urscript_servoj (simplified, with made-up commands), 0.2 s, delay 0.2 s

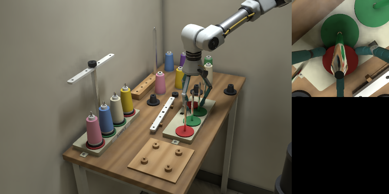R joints 63 54 -97 115 62 -72 39, 466 -232 33, 0 0 -100, 89 46 0, 62, tips 0 -37 199, 33 18 199, -33 19 199. Torso joints 460. Base. Camera -1 799 714, 48 -72 -50, -84 -54 -4
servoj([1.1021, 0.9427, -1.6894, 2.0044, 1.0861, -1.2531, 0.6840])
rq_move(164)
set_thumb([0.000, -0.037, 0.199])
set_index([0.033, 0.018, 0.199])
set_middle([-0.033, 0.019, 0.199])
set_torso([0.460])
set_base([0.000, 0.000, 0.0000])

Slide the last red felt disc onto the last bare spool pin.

servoj([1.1020, 0.9418, -1.6894, 2.0012, 1.0880, -1.2519, 0.6815])
rq_move(189)
set_thumb([0.000, -0.035, 0.199])
set_index([0.029, 0.016, 0.199])
set_middle([-0.029, 0.017, 0.199])
